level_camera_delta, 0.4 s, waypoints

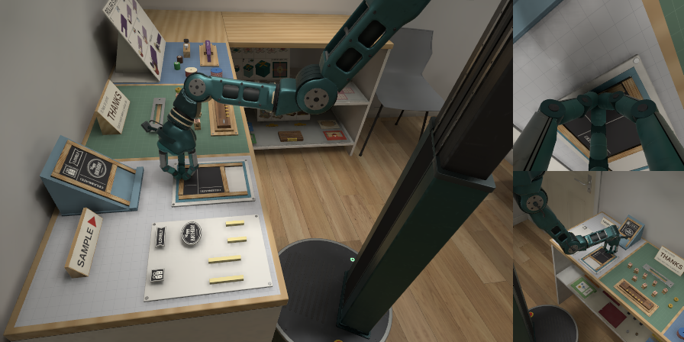R -163 582 602, 0 100 -4, 80 2 59, 1, tips 0 -8 153, 6 3 151, -10 6 154. Base. Camera 1456, 5 68 73, 100 -7 0

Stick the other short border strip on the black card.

R500507500497500498499t500505498i498498499m507496496 B500500500
